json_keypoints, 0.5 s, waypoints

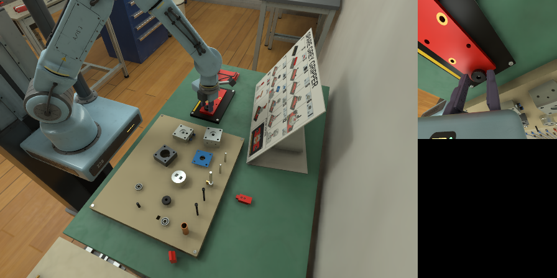R 463 279 20, 1 0 -100, 89 -45 0, 32. Base. Camera 712 -303 602, -26 58 -77, 92 38 -2
{"arm": {"points": [462.1, 279.2, 140.2, 439.3, 291.1, 20.1, 486.1, 267.7, 20.3]}, "base": [0.0, 0.0, 0.000]}

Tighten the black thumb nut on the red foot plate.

{"arm": {"points": [465.9, 287.9, 141.5, 440.6, 284.2, 21.4, 492.2, 292.7, 21.7]}, "base": [0.0, -0.2, 0.000]}
